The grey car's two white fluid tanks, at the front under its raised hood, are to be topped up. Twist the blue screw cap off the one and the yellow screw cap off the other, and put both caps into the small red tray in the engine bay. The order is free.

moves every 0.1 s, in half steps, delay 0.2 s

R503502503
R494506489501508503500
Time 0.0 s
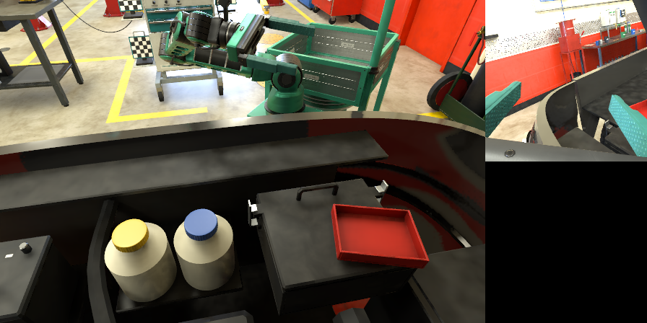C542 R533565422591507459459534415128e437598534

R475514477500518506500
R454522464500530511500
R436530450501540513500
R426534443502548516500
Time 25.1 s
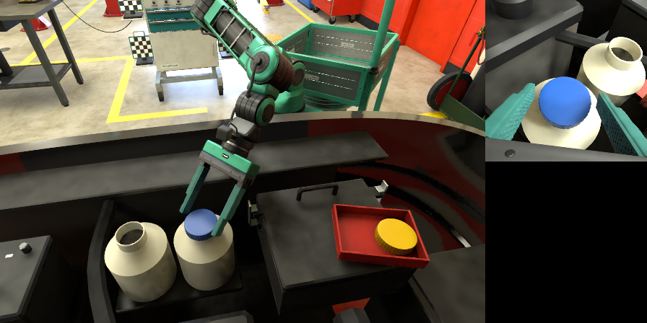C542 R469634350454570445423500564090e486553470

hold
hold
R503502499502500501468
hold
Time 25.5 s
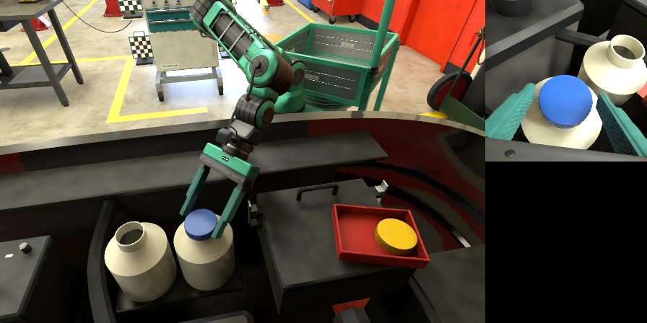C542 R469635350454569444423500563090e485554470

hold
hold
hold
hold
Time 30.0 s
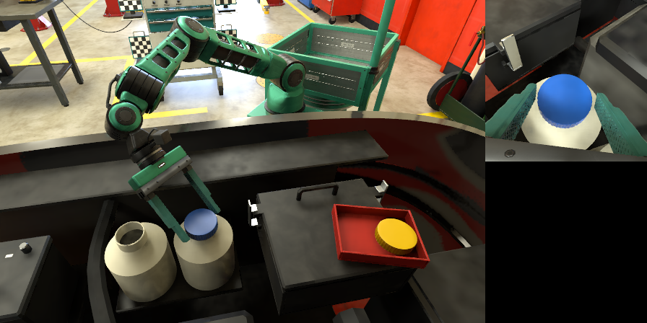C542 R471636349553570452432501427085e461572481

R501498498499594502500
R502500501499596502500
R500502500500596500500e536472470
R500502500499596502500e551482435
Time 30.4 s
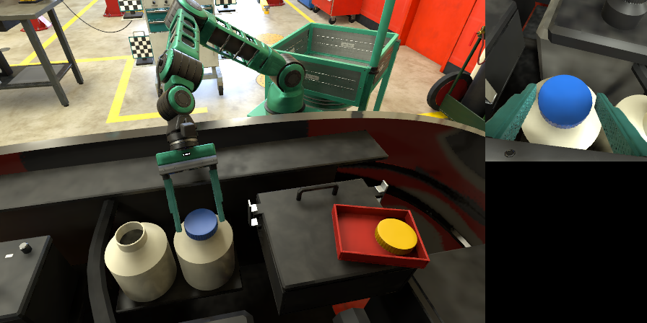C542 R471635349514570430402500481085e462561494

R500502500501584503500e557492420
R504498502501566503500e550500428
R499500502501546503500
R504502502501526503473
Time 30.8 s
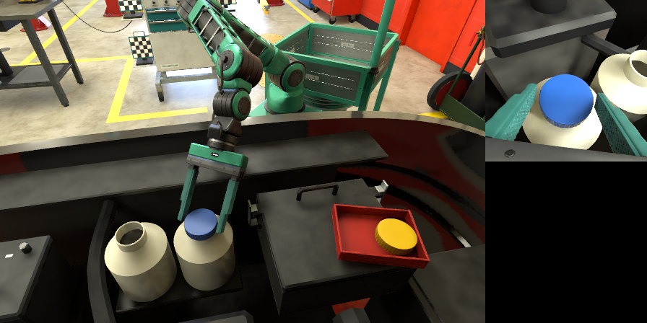C542 R470635350469570435410501544085e476554480

hold
R503502499502504501500
R503502499502490501500
R503502497502472501500
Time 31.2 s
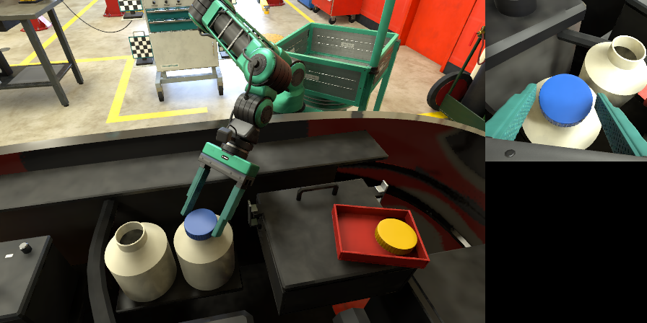C542 R470635350456569443421500562080e485553471

R503502497502450501500
R506504496502432501500
R506502496500422500500e385552610
R508502497500422500500e396566589
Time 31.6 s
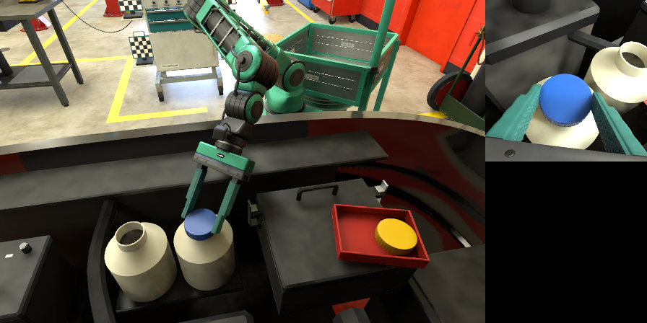C542 R470635350467570437412500547072e478553479

R508502497500422500500e414572560
R508502497500420500500e433574531
R507502499500420500500e451572499
R507502499500422500500
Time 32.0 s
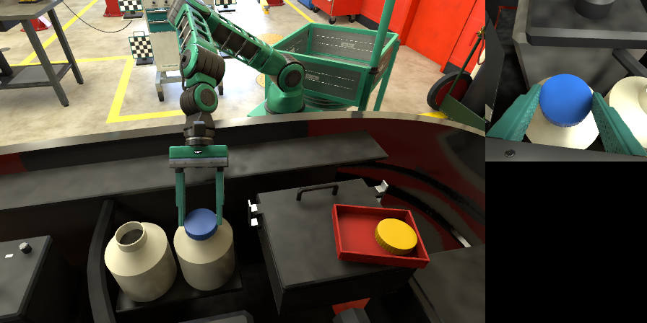C542 R471635350506570429400500492072e462560494

R509502499500422500500
R509502499500424500500
R509502499500434500500
R508502501500448500513
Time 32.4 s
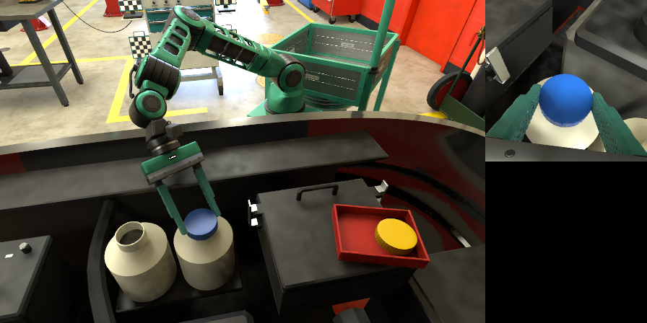C542 R471634350544570444422500438072e459569487

R508502501500466500500
hold
R505502498500510500500
R503502499500534500500
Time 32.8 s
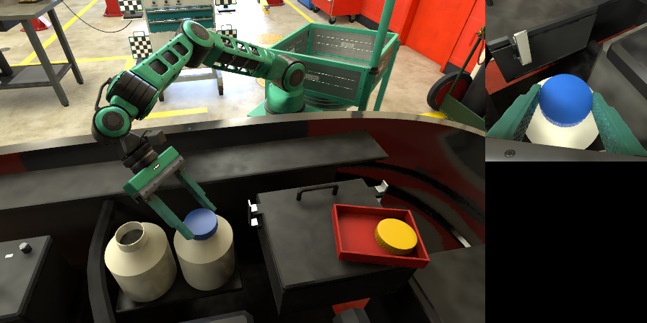C542 R472634350563570466452500412078e467575469

R501500498500556500500
R501500498500574500500e439490615
R501498498497584501500e458476612
R501496498497588501500e480468589
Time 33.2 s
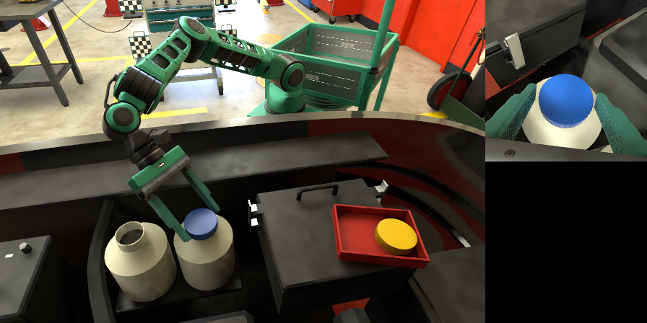C542 R472635350555570454435500424085e462572479

R501496498498592499500
R501500498500596500500
R498502499501596503500e537466479
R500502500501594503500e549478440
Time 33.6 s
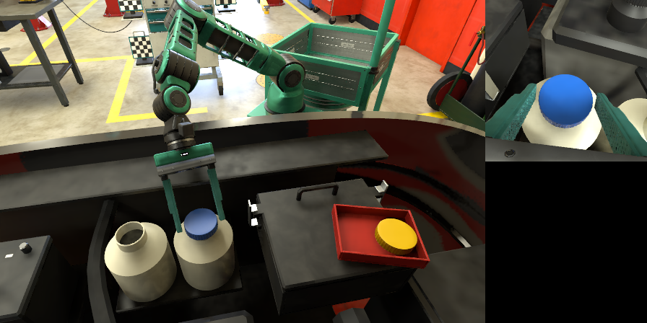C542 R471635350517570430403500476085e461562495

R500502500501586503500e554490423
R503500499501570503500
R502500501501552503500
R501502503501530503500
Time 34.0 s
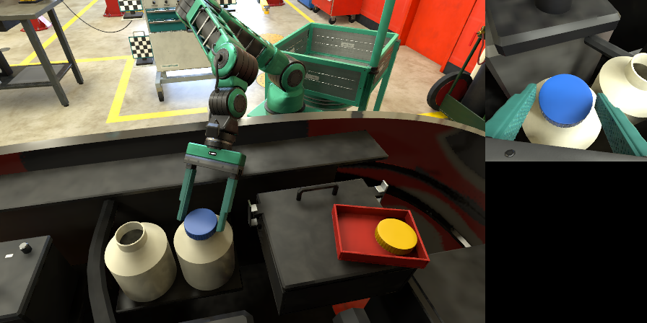C542 R470635350472570434408501540085e475554482

R502502501502514501473
R502504501502506501500
R505502498502496501500
R503502499502478501500
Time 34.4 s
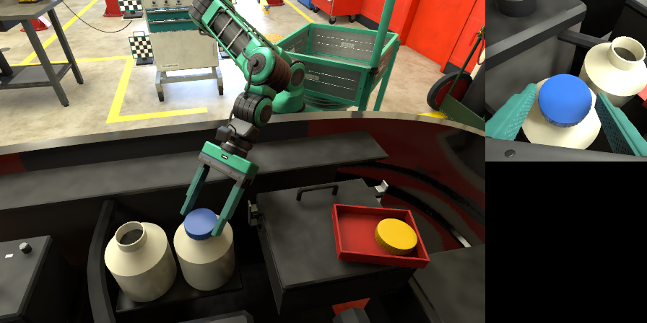C542 R470634350456569443421500562085e485553471

R505504498502456501500
R505504498502438501500
R507504499502426501500e384548612
R507504499502422501500
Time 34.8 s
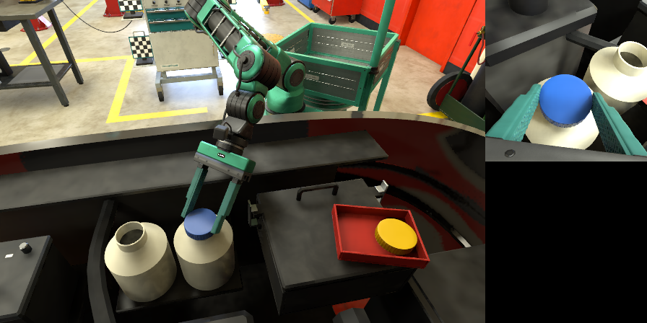C542 R470634350465570437413500549073e479552478

R507504499500420500500
R507502499500420500500
R507502499500420500500
R509500499500420500500
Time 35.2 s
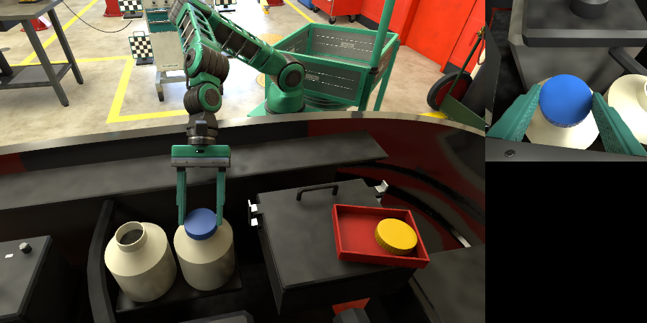C542 R471634350503570428400500496073e463560494

R509498499500420500500
R508496501500420500500
R508496501500428500500
R508494501500442500500
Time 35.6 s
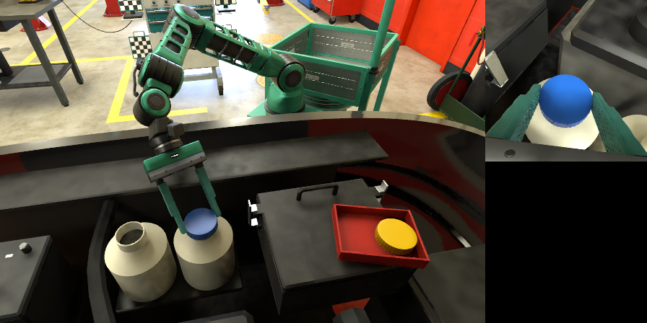C542 R471634350542570442419500442073e459568489

R506494502500460500500
R506496502500478500500
hold
hold
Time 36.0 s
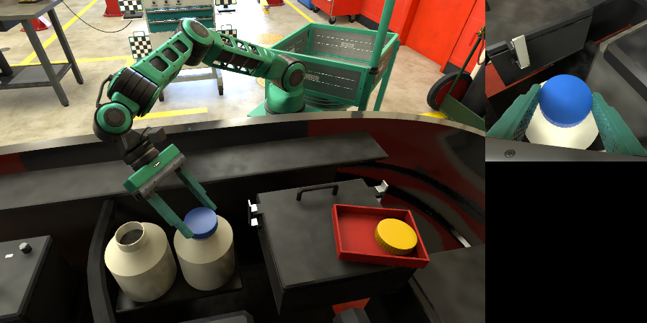C542 R472633350562570464450500414073e467574470

hold
hold
hold
R506498502
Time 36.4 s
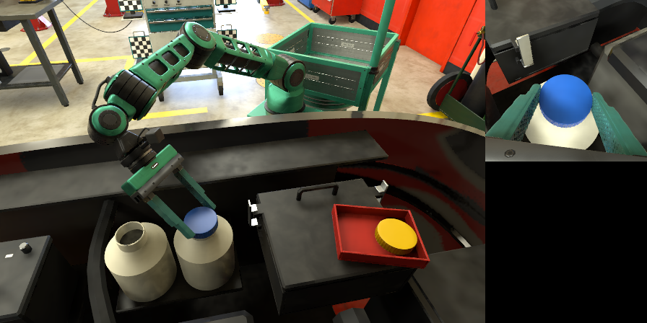C542 R472633350563570466453501412073e468575468

hold
hold
hold
R506480502
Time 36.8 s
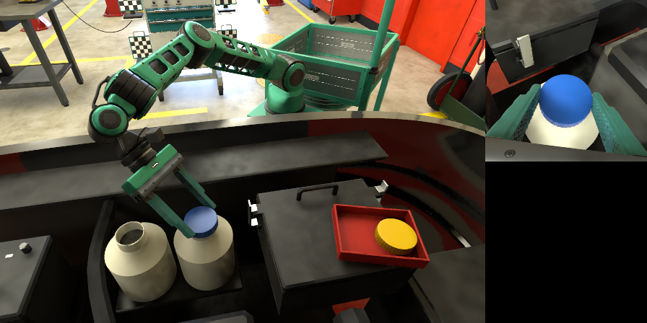C542 R472632350563570466453501412073e468575468

R508456501
R525434497500498500500
R546432493500496500500
R580444490500490500500
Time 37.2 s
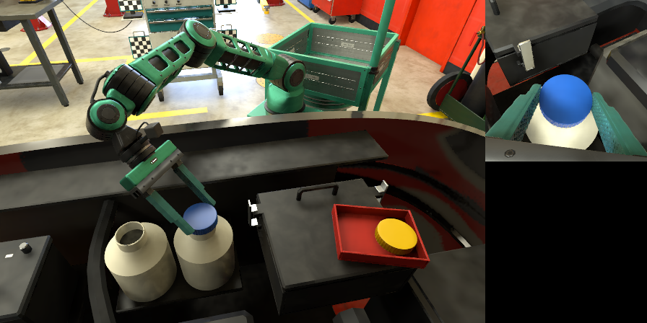C542 R472628350563570466453500412073e469573468

R609468487500486500500
R625490485500486500500
R626500483498486499500
R624506484500484500500
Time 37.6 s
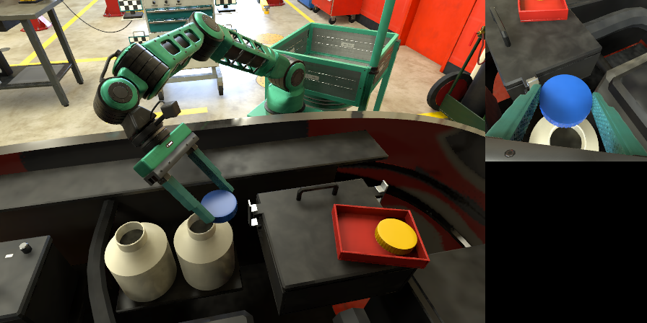C542 R486617348565570471458500409073e476568465

R629508482500484500500
R628506484500486500500
R625508485500486500500
R624508484501484498500
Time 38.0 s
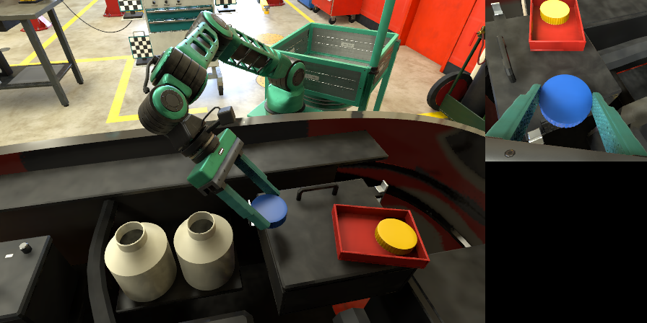C542 R512617345568570478469500405073e483566459

R624506484500484500500
R615506485500486500500
R601506486500488500500
R578508489500492500500
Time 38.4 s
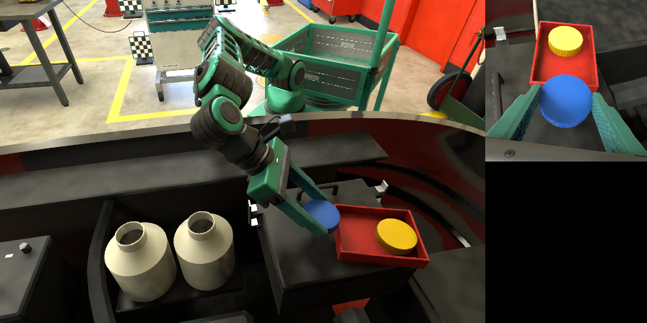C542 R538618341570570486479501402073e492567451

R558506492498494499500
R529502497
R512502498
hold
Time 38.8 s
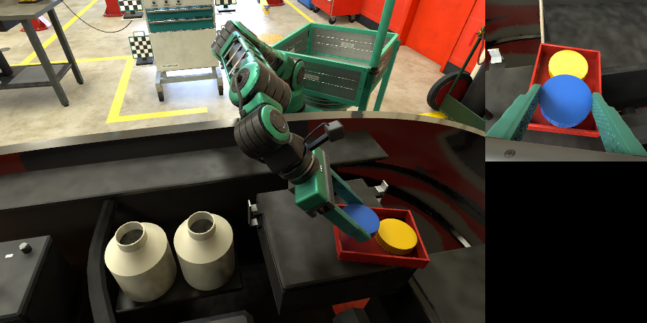C542 R554619339571570490486500401073e501569445

hold
hold
R503502499
R503504497
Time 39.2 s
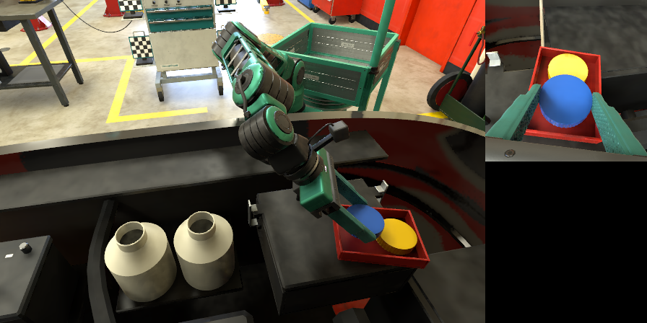C542 R555619339571570490486500401073e501569444

R502504496
hold
hold
hold
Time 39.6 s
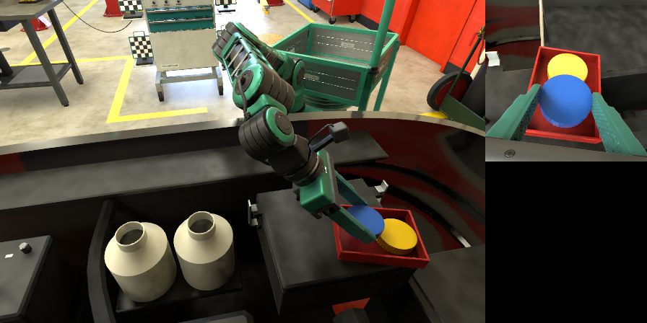C542 R555619339571570490486500401073e501569444

R503504499
R502508501502500501500
R502512501
R502514501
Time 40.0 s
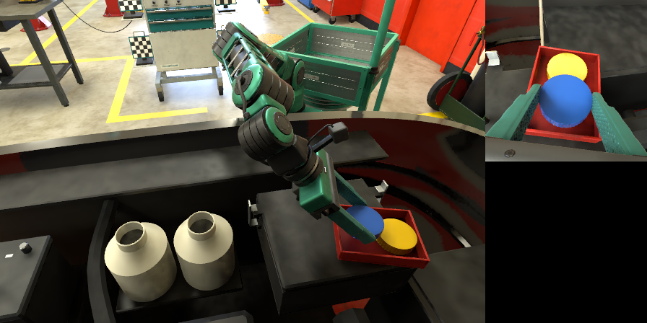C542 R555619339571570490486500401073e501569444

R502514501
R500512500
R500512500
R502514501
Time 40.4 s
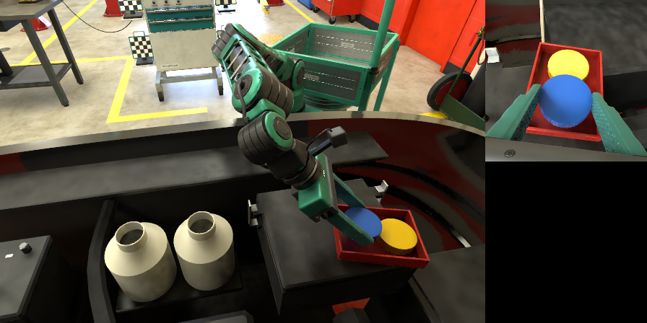C542 R555622339571570491486501401073e501570444

R504514502
R503514499
R503512499
R503512499
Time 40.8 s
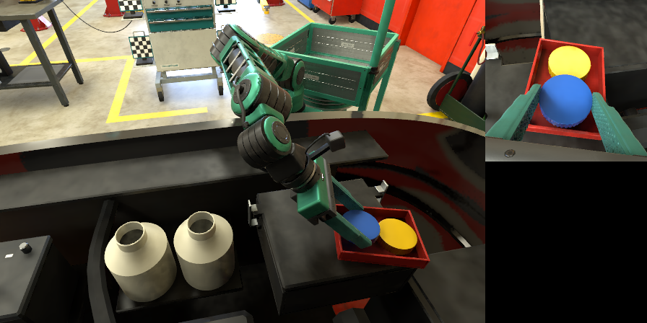C542 R555624339571570491486500401073e500571444

R503512499
R503514499
R503514499
R502514501
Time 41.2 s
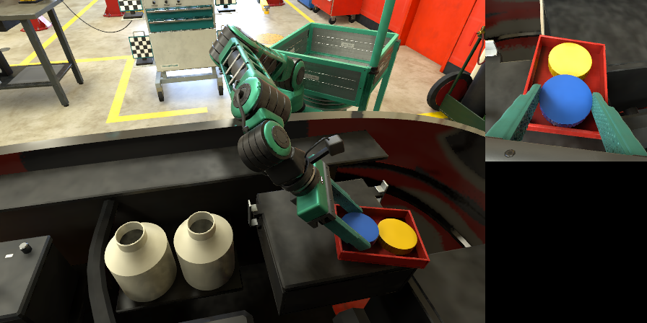C542 R555626339571570491486500401073e499572444

R502512501
hold
R502500501
hold
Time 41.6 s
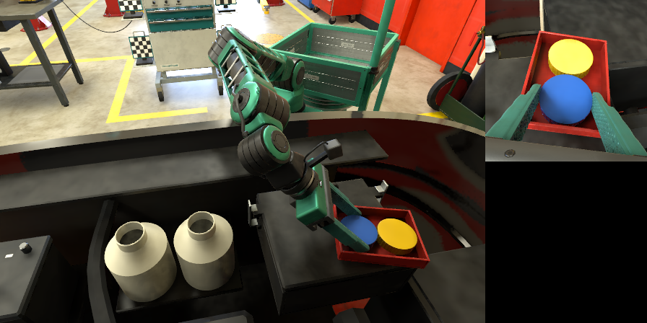C542 R555628339571570490486500401073e498572444

hold
hold
hold
hold
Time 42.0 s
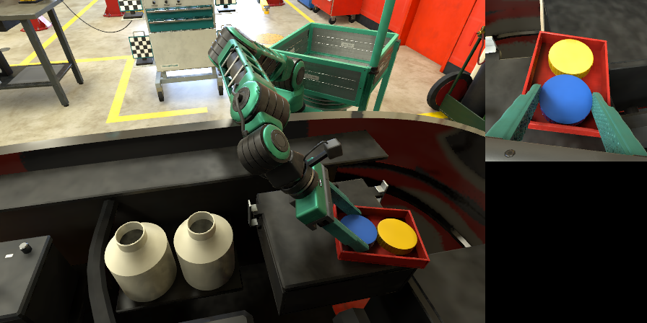C542 R555628339571570491486500401073e498572444

R503502497500498500510
R503502497500498500506
hold
hold
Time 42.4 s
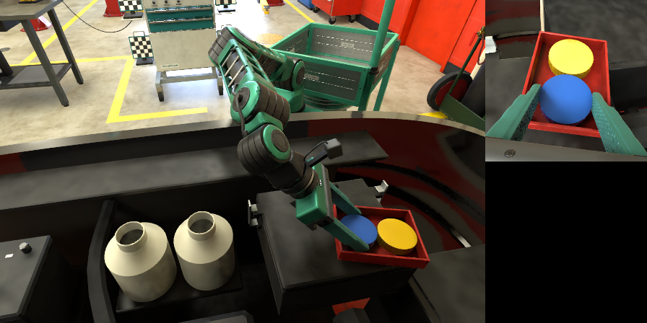C542 R555628339571570491487500401073e498572444

hold
hold
R503490499
R504468500
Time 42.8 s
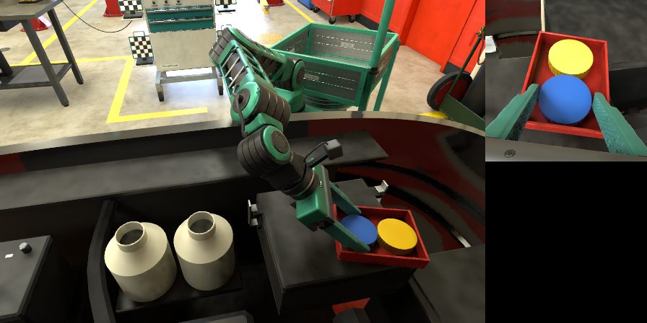C542 R555628339571570491487500401079e499572443

R500440500
R495418502501500498500
R481404503499500493531
R466402503499500487500
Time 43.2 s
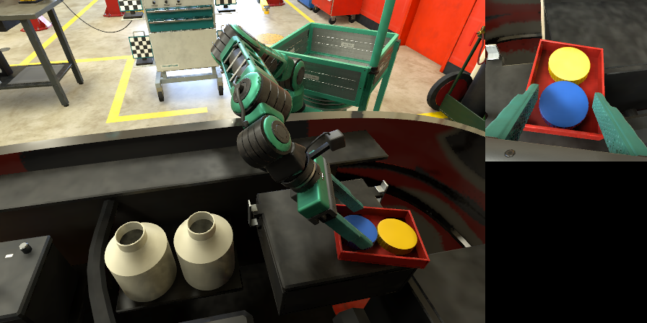C542 R554621339571570491487500401079e501570444

R457414504498500484500
R465432505499500487500
R479458504500500489500
R493482501
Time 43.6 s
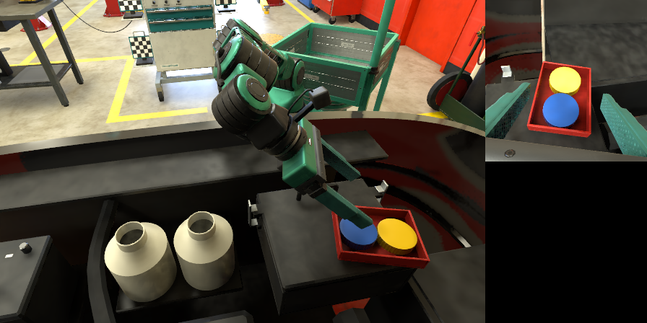C542 R548601340576564490487500401110e501568445

hold
hold
hold
hold
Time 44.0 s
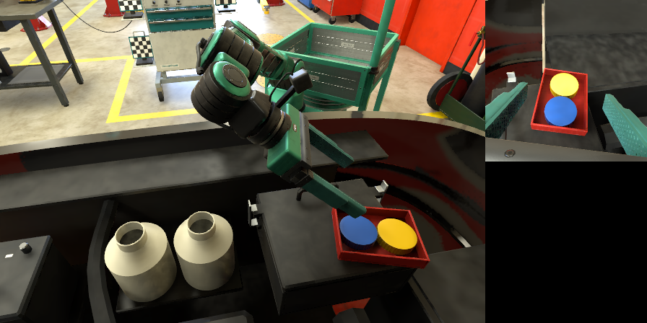C542 R544595340579560490487501401110e501568445

R504502500
R506502500
hold
hold
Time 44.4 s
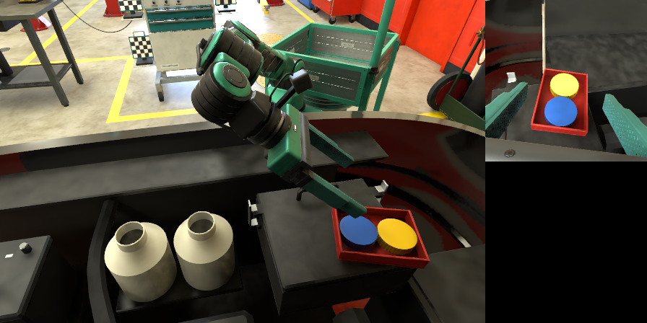C542 R544595340579560490487501401110e501568445

hold
hold
hold
hold
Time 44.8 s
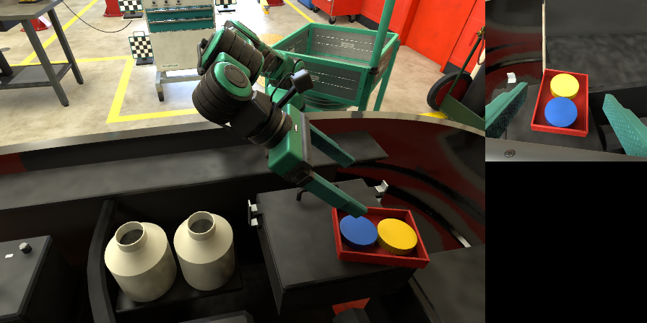C542 R545595340579560490487501401110e501568445

hold
hold
hold
hold
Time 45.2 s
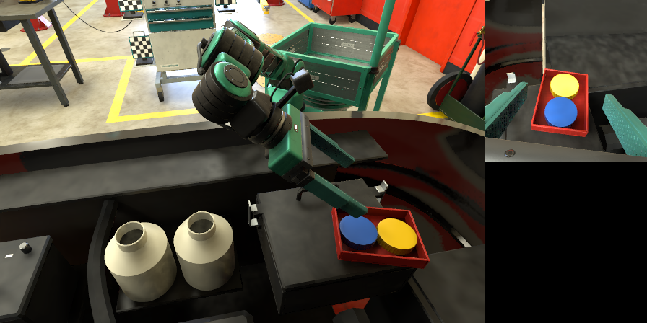C542 R545595340579560490487501401110e501568445

hold
hold
hold
hold
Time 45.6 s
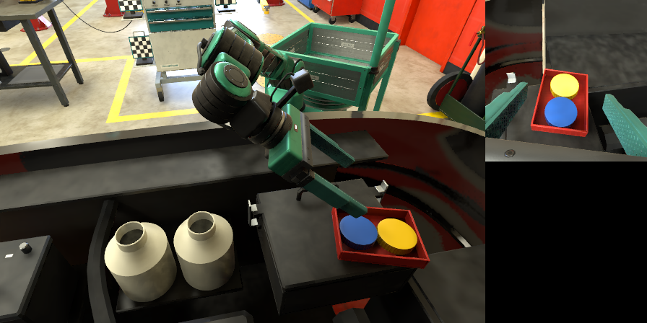C542 R545595340579560490487501401110e501568445

hold
hold
hold
hold
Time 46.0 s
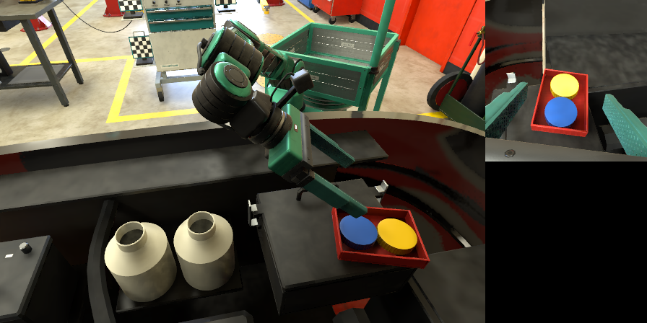C542 R545595340579560490487501401110e501568445

done
